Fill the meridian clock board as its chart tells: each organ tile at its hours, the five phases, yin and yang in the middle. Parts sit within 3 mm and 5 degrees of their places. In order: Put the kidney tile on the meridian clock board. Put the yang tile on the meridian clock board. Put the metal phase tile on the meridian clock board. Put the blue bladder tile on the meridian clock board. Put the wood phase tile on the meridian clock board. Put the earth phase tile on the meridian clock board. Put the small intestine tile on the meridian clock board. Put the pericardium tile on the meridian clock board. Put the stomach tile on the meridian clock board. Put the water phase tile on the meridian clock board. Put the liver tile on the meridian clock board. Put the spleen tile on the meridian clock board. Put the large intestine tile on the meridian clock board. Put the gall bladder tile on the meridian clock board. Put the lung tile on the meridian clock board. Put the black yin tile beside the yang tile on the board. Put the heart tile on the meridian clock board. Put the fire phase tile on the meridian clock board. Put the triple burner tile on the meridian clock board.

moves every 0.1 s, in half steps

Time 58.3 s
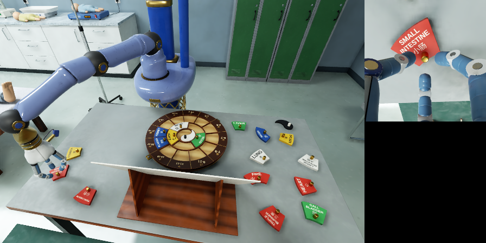C540 R366644361500600500575500434030t500477647i520512646m480511647e411567427

hold
hold
R500512502t500503500i498499500m504498499
R498524504t500505500i496498500m506497499
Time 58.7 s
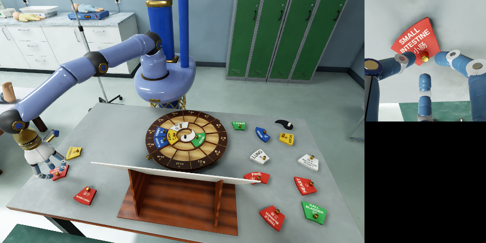C540 R366645361500600500575500434029t500478647i519511646m480511647e410567427

R498526502t500505500
R500520500t500505500i496498500m504498500
R500512500t500505500i496497500m504498500
Rt500505500i496497500m504498500
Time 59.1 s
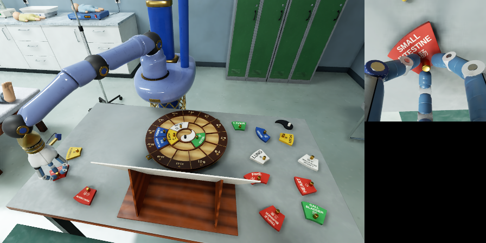C540 R366649361500600500575500434017t500484647i515509647m486508646e410571427

Rt500505500i496497500m504498500
Rt500505500i496498500m504498500
Rt500505500i495498500m504497500
Rt500502499i498499499m502499499
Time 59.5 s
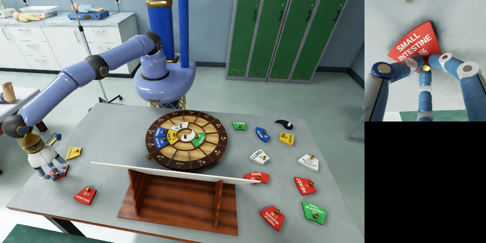C540 R366649361500600500575500434009t500489647i512507647m489506647e410571427

R502498500t500504497i494496496m506497496
R500484500t500507495i490494493m510494493
R502468500t500509495i488494493m511494493
R516456503500494500500
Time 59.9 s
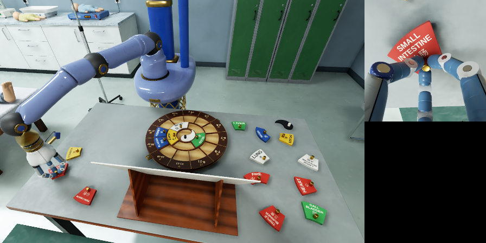C540 R366647361500600500575500434007t500490646i511506646m490506646e410567427

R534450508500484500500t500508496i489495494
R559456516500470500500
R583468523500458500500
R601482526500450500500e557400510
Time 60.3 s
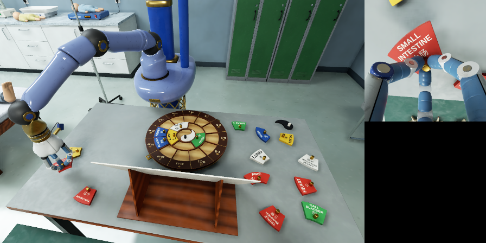C540 R375638363500600499585500447007t500490646i511506646m490506646e417544429

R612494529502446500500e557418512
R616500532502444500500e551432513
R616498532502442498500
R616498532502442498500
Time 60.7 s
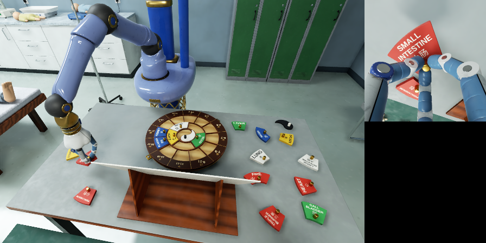C540 R402637371500600499600500490007t500490646i511506646m490506646e429528432

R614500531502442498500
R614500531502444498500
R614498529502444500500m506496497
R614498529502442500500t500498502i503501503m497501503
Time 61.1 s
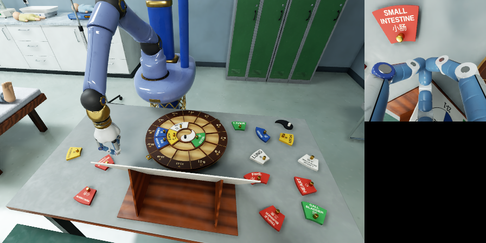C540 R427637377499600500594501533000t500493644i507504644m494504644e438519436

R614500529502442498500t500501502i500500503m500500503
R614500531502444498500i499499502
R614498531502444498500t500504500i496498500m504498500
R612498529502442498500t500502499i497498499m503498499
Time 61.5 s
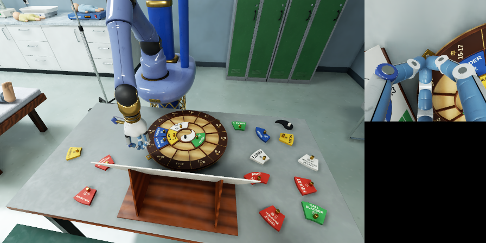C540 R452637384500600501572500569000t500493647i507505647m493505647e447515438

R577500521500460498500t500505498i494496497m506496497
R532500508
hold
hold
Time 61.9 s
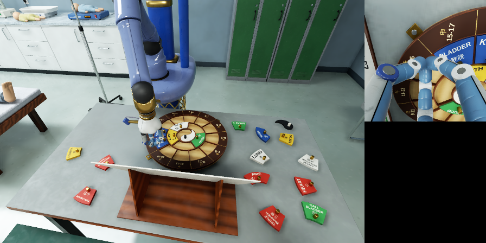C540 R462637387500600500559500581000t500493647i507504647m493504647e450514439

R486500497500510500500t500503498i496498497m504498497
R468500492500522500500t500495499i503502499m497502499
R443500484500540500500t500487499i511506499m489506499
R421500479500556502500t500485500i513507500m487507500
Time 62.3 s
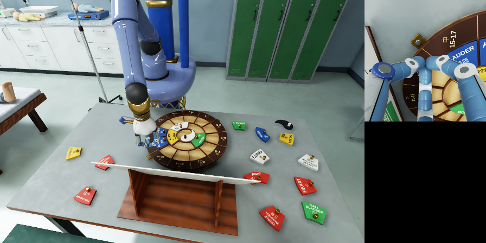C540 R456637385500600501571500570007t500488646i510506646m490506646e448514438

R405500474500568502500
R398502471500576500500
R392506471500578500500
R394514471500576502500
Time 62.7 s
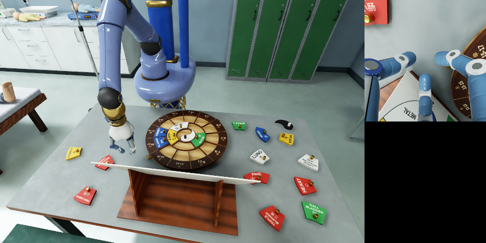C540 R434638379500600501597499523030t500477647i520511647m480511647e441518436

R401522474500572502500
R413528476498564502500
R435526482498546502500
R459518489498530502500
